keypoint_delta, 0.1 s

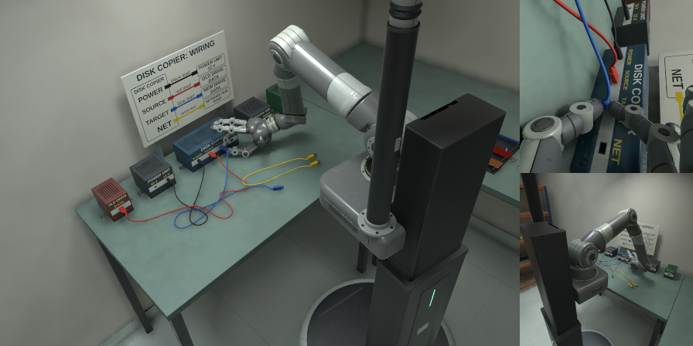R -212 1033 1314, -93 36 -11, -38 -91 16, 4, tips 0 -17 176, 30 106 171, 0 11 176, -30 94 176. Base. Camera 1082, -6 67 74, 100 9 0

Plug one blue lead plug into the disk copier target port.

R500499499499496501502504499t500505498i500501500m500493498r500501500 B500500500
